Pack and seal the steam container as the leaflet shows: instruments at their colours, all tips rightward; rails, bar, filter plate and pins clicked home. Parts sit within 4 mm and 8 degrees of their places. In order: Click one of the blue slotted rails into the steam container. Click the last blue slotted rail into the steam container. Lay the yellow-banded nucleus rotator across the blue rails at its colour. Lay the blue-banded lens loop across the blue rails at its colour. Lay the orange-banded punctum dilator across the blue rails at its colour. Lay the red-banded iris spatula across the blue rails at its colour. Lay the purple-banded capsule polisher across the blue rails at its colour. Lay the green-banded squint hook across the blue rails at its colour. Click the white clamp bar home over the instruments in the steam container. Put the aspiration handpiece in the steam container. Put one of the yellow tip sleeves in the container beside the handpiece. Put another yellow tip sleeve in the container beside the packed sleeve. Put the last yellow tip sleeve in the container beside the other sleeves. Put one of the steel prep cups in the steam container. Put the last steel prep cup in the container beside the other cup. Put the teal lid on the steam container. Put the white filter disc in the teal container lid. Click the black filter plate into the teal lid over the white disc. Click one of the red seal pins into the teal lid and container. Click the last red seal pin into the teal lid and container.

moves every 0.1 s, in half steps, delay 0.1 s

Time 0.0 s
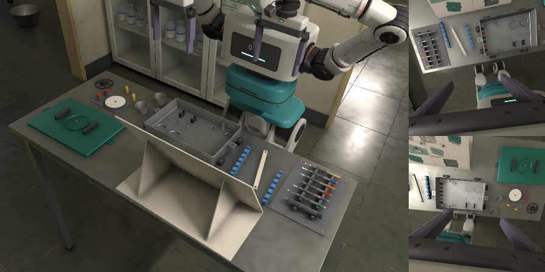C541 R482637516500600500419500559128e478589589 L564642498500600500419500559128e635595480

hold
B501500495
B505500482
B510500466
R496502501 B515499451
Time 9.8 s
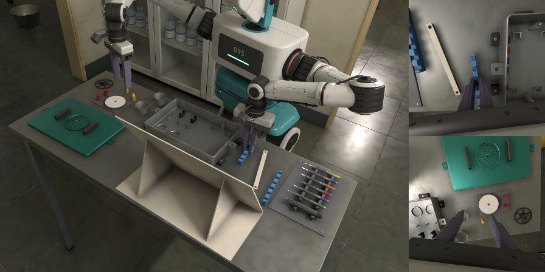C541 R434686532500600500437500577070e444621607 L551715477501600500411500546011e613627441

L490432501
L476412505500502500500e494460516
L453418510500504500500e463450517
L431438514500508500500e433452514
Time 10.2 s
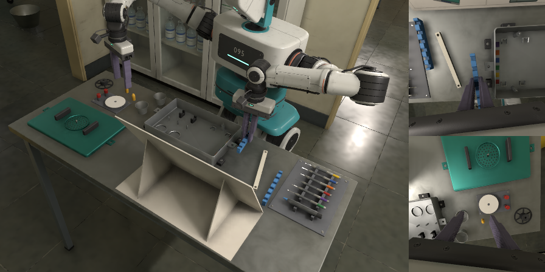C541 R434686532500600500437500577070e444621607 L547700477500600500412500547011e614622443

L413476517502512499500e409468508
L410516519500512500500
L429556513501508502500
L452580508
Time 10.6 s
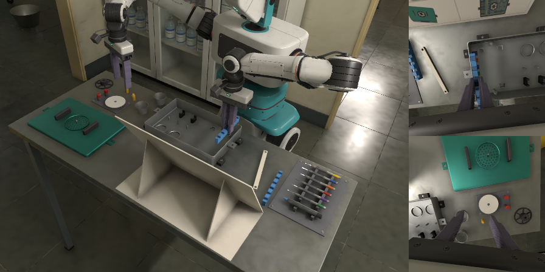C541 R433686532500600500437500577070e444621607 L529697481501600500416501554011e595615445

L478572504e461524495
L492550502
L500526500
hold
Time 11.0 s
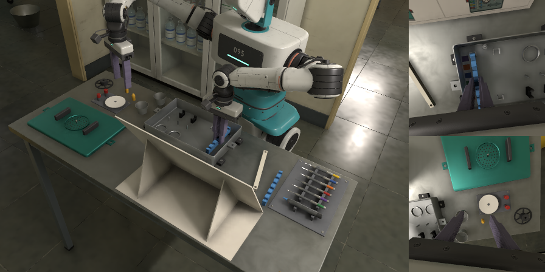C541 R434686532500600500437500577070e444621607 L525711482500600500416500554011e585619444

hold
L500500500
L500502500
L500512500
L500522500
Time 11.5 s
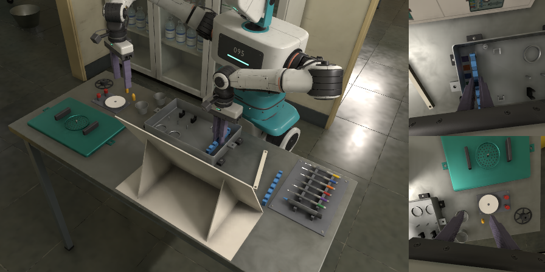C541 R434686532500600500437500577070e444621607 L525712482500600500416500554011e585620444

L500526500
L501524502
L500520500
L500520500500500500500
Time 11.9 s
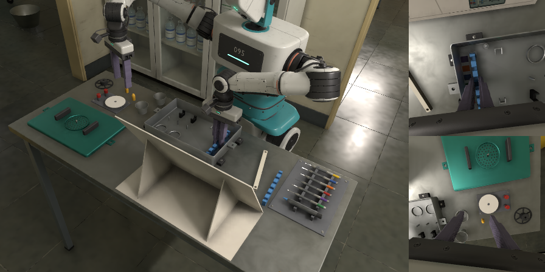C541 R434685532500600500437500577070e444621607 L525715482500600500416500554011e584622444

hold
hold
L500508500
L500498500
L500496500
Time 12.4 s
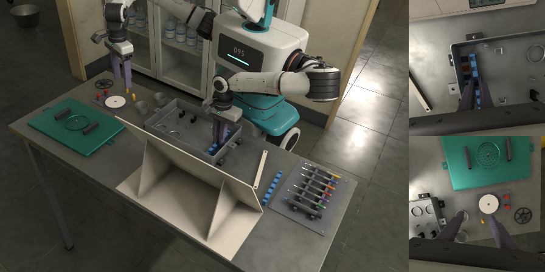C541 R434686532500600500437500577070e444621607 L525715482500600500416500554011e584622444

hold
L500500500
L500502500
L500504500
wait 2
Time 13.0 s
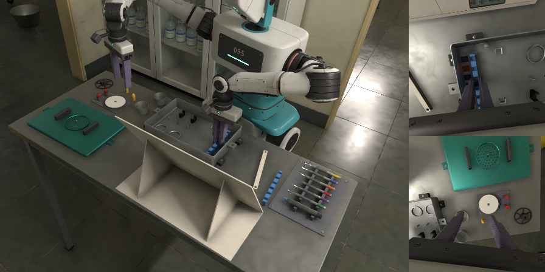C541 R434686532500600500437500577070e444621607 L525715482500600500416500554011e584622444

L500504500500500500511
hold
hold
hold
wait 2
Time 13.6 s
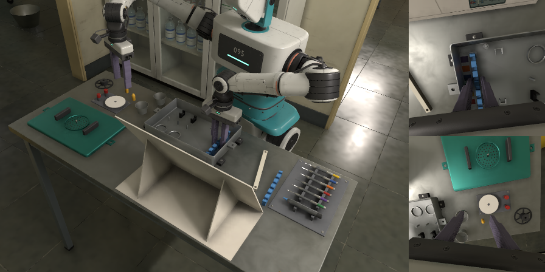C541 R434686532500600500437500577070e444621607 L525715482500600500416500554022e584622443

L500490500
L500470500e509482508
L500442500e518470511
L501414498e527466513
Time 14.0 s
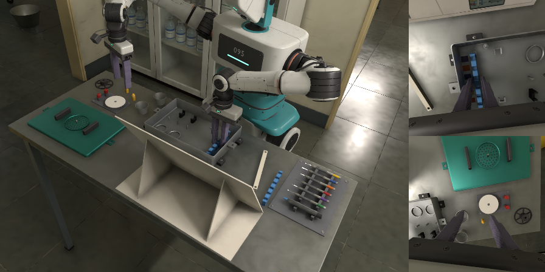C541 R434686532500600500437500577070e444621607 L525712482500600500416500554022e585620444

L514408483500500500512
L536420460500498500500
L557446437
L568478426499498498500e595522491
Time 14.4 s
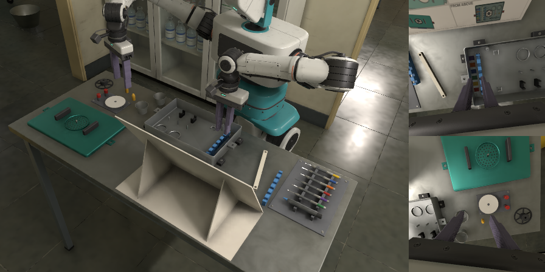C541 R433686532500600500437500577070e444621607 L528694478499600500416500554022e596615445

L574496420499496498500e592534494
L574500418499496498500e593540497
L575502415499496498500e588544503
L575504415e581548507
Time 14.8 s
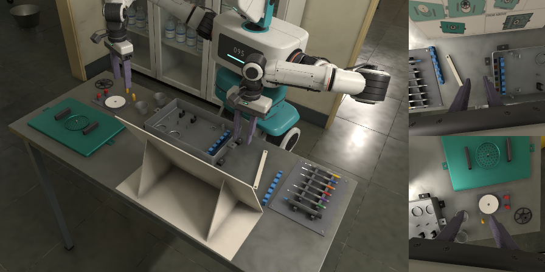C541 R434686532500600500437500577070e444621607 L543690461499600500414499552034e617622443

L576504417499498498500e574550511
L576508417499496498500e565550514
L566530426e552546514
L550562443
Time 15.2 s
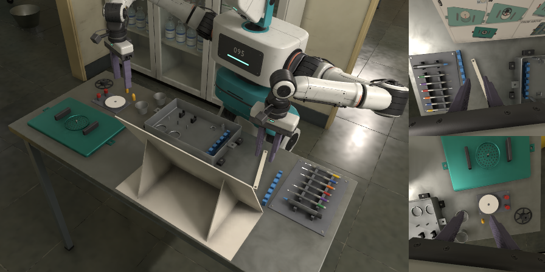C541 R434686532500600500437500577070e444621607 L560691442499600501413499550034e635634446

L531574464497498497500
L512564484
L501540498
L500516500
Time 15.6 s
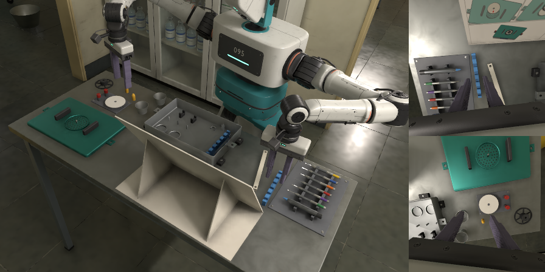C541 R434686532500600500437500577070e444621607 L567704434500600501413500549034e640641447

hold
hold
L500516500
L500532500
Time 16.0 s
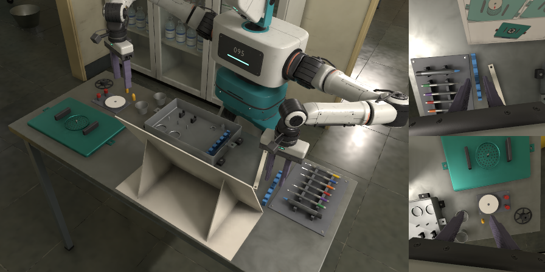C541 R434686532500600500437500577070e444621607 L567706434500600500413500549034e640642447

L500538500
L500534500501500502466
L500522500
L500508500
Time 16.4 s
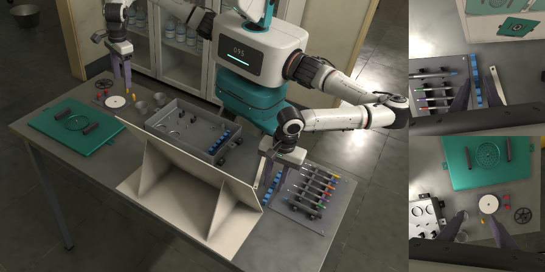C541 R434686532500600500437500577070e444621607 L567714434500600500413500549034e641644447

L500502500
hold
hold
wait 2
L499482502
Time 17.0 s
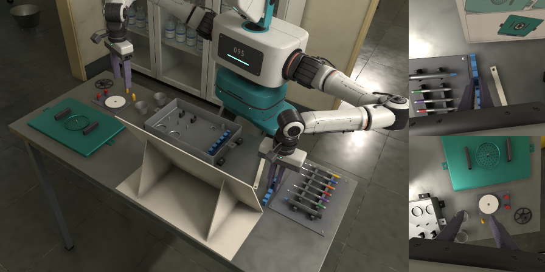C541 R434686532500600500437500577070e444621607 L567715434500600500413500549011e641644447

L493460506
L476438524500502500500
L458428542
L440442559499502498500
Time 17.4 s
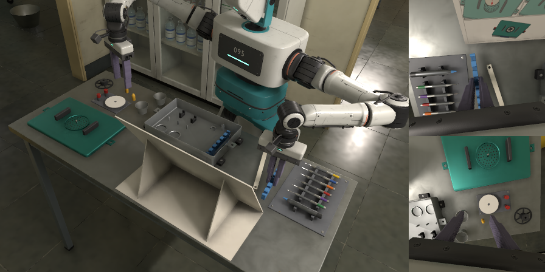C541 R434686532500600500437500577070e444621607 L564707436499600500413499549011e639642446

L429462571e432444481
L423482577502502499500e422444483
L421494578502504501500e415450488
L421498578
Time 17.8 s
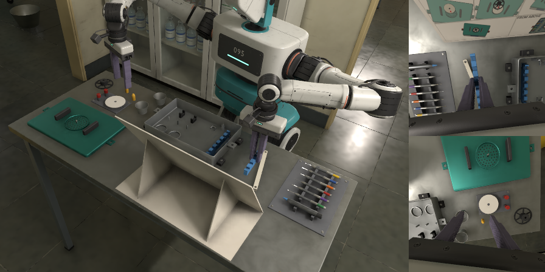C541 R434686532500600500437500577070e444621607 L550697451501600499414501550011e624630442

L421500578501502502500
L421502578
L419502578502502501500e399468511
L421506578503504503500e397472520
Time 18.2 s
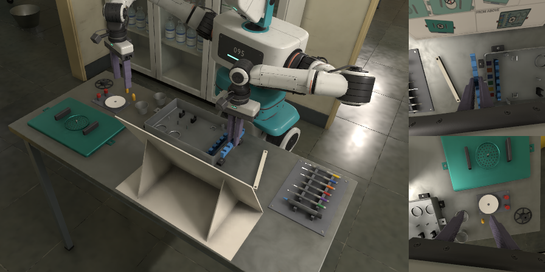C541 R434686532500600500437500577070e444621607 L533697469501600499415502552011e602621442

L422516575e399484524
L427536570501502502500e401500523
L435550561501502502500e409512523
L458552540e439516514
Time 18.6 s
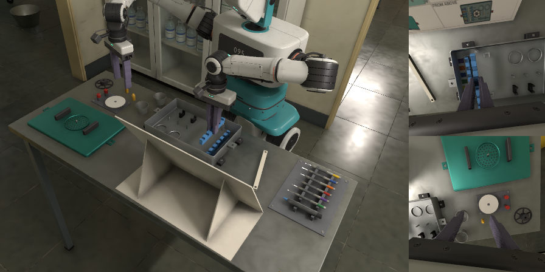C541 R434686532500600500437500577070e444621607 L517701486501600499416501554011e578617448

L482544516
L494526502
hold
hold
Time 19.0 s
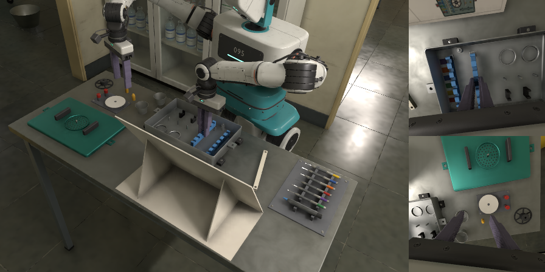C541 R434686532500600500437500577070e444621607 L511710491500600500416500554011e569620450

hold
L498510499
L498522499
L498528501
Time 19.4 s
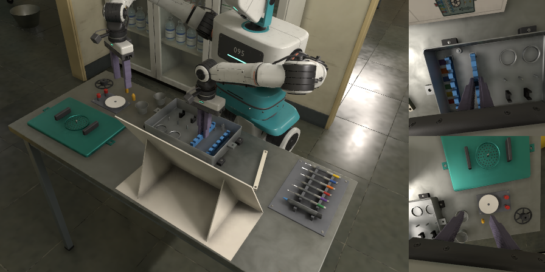C541 R434686532500600500437500577070e444621607 L511712491500600500416500554011e569621449

L500524500
L500520500
hold
hold
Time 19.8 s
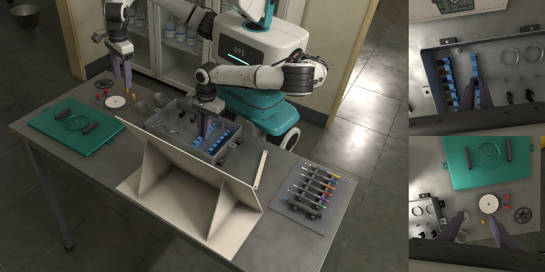C541 R434685532500600500437500577070e444621607 L511714491500600500416500554011e568622449

hold
L498508501
L498498501
L498496501
hold
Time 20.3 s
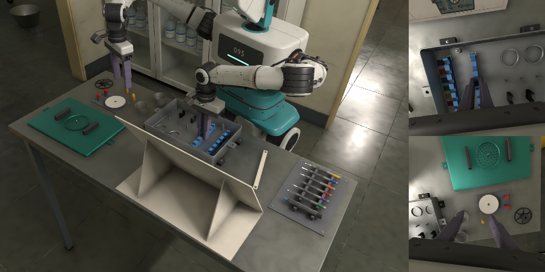C541 R434686532500600500437500577070e444621607 L511714491500600500416500554011e568622449

L498500501
L498502501
L498504501
hold
hold
L498504501500500500511
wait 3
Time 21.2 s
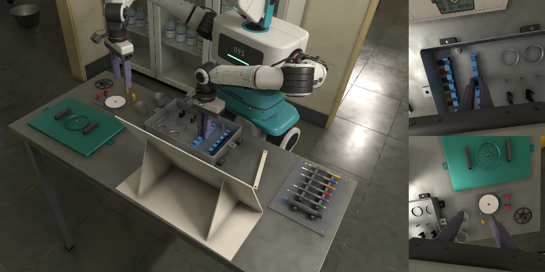C541 R434686532500600500437500577070e444621607 L511714491500600500416500554011e568622449

hold
hold
L502490499
L502472499
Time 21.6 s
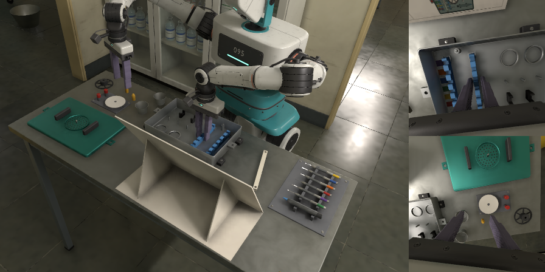C541 R434686532500600500437500577070e444621607 L511714491500600500416500554022e568622449

L505448496e522472504
L515424494500496500497e538462503
L532424488500486500500e552464499
L551442483500472500500
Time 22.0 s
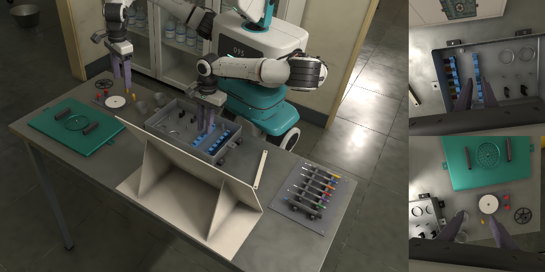C541 R434686532500600500437500577070e444621607 L513701490499600500415500552022e576615449

L570464475500464500500
L585478469499464498500
L590488467501464498500e599500489
L590496467501462498500
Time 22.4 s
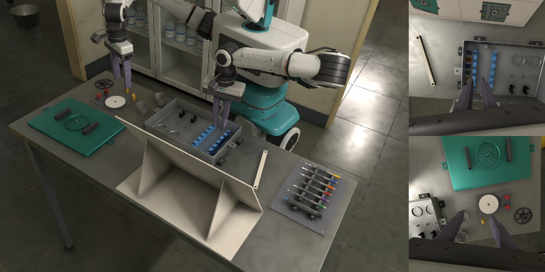C541 R434686532500600500437500577070e444621607 L527694485499600500405499532019e591613447

L586500468499462498500
L586502466499462498500
L586502466499462498500
L586500468499462498500e601542512
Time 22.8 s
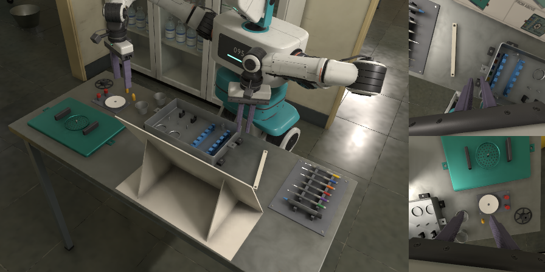C541 R434686532500600500437500577070e444621607 L546693477499600500400499503019e614618445

L586500468499462498500e599550518
L585500469501462498500
L584502467501464498500
L586502466499464496500
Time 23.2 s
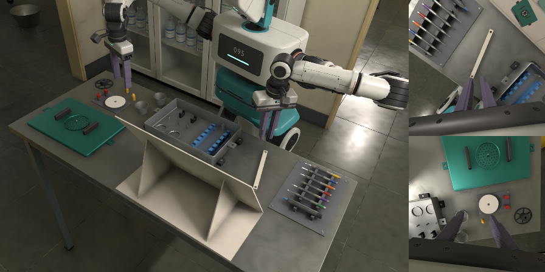C541 R434686532500600500437500577070e444621607 L565693470499600501403499474019e637631448

L586500468499462496500
L586500466499462496500
L573502472499468496500
L549500481499480496500
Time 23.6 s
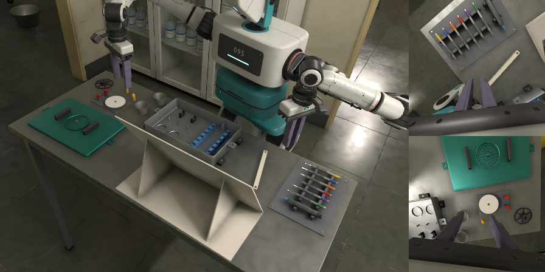C541 R434686532500600500437500577070e444621607 L583693463499600501415499448019e654653456

L531500486499486498500e517516522
L528500488499488498500e524502526
L528502490499490498500e521492527
L526500488499492498500e520494525
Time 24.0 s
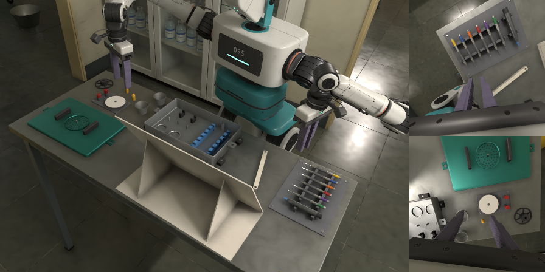C541 R434686532500600500437500577070e444621607 L592693460499600501422500437019e659660462

L526500488499490498500e518498524
L535504485499486498500e525506534
L558512479500474500500e537514562
L572524475500466500500e546508584
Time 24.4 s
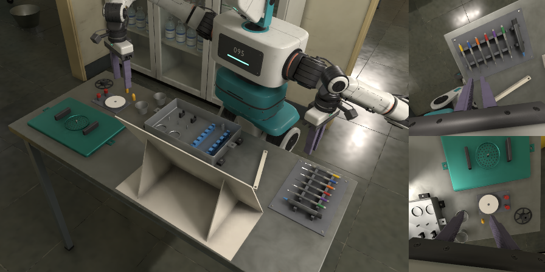C541 R434686532500600500437500577070e444621607 L598694457500600500428500431019e664660469

L567536478499466498500e542494586
L547544484498474499500e530484572
L526546490498488499500e520478553
L513536494e512476532
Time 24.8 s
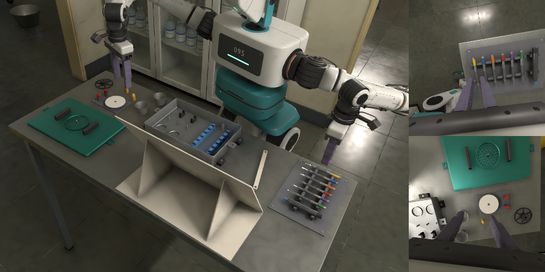C541 R434686532500600500437500577070e444621607 L612701452500600501446500416019e673659487

L503518497
L500504500
hold
hold
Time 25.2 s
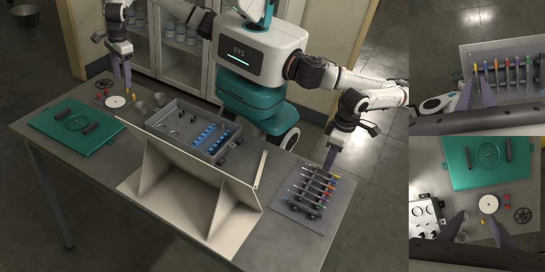C541 R434686532500600500437500577070e444621607 L613706451500600500447500415019e675656491

L499512498
L498524499e502488506
L498526501e505482509
L500522500500500500481e505488509
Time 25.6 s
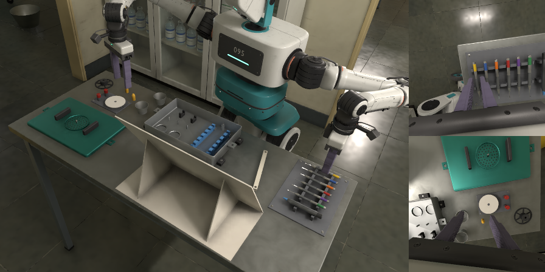C541 R434686532500600500437500577070e444621607 L613709451500600500447500415019e675655491

L500514500e501494504
L500506500
hold
hold
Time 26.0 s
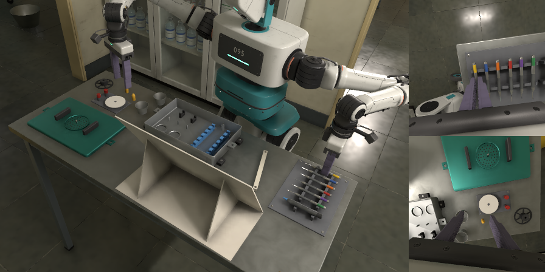C541 R434686532500600500437500577070e444621607 L613712451500600500447500415007e675653492

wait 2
L498482501
L493460504
L476438511e490480474
L454426520e484456455
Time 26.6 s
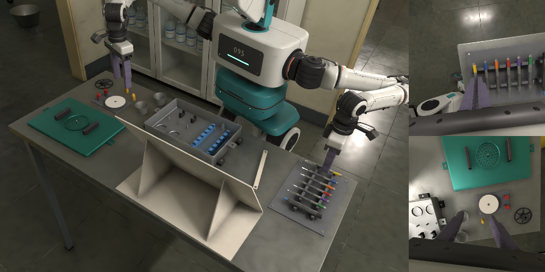C541 R434686532500600500437500577070e444621607 L612708451500600500447500415007e675653491

L430436531e473456431
L412456541
L405476545
L401492546
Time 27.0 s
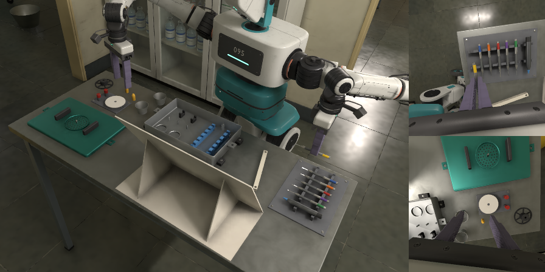C541 R434686532500600500437500577070e444621607 L598694458501600499447500415007e668646476

L399498547
L399500547
L399500547501502502500e351524398
L399500547e355496426
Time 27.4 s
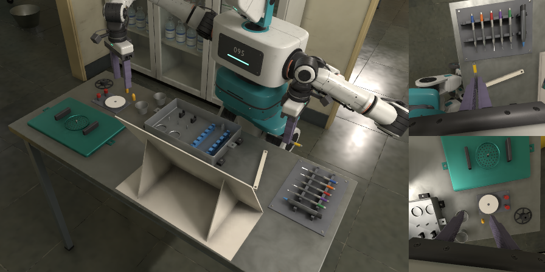C541 R434686532500600500437500577070e444621607 L577693468501600500447500415007e643654447

Re500500500 L400500549e365470452
L400500549e376456470
L399500547e386440488
L401502546e391446499
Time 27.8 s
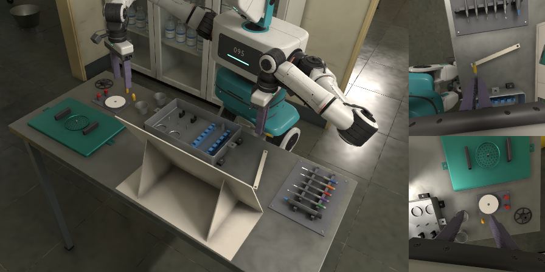C541 R434686532500600500437500577070e444621607 L552693480501600499446500416007e604645435

L400510544e391474505
L402522544e391494513
L412542541501502504500e408510515
L426556532
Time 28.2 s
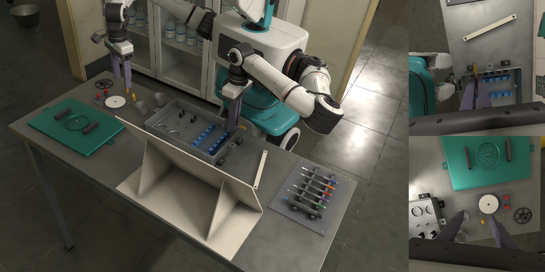C541 R434686532500600500437500577070e444621607 L534695489501600499446500416007e585642437

L454556520
L479546508
L494526502
hold
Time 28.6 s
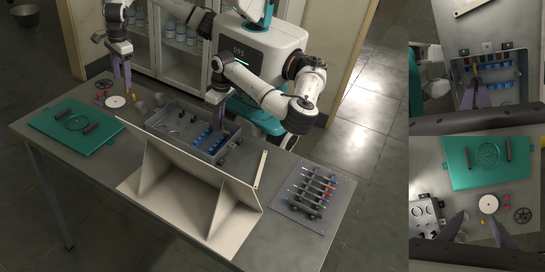C541 R434686532500600500437500577070e444621607 L523706494500600499445500416007e574646440

hold
hold
L499508498
L499516498
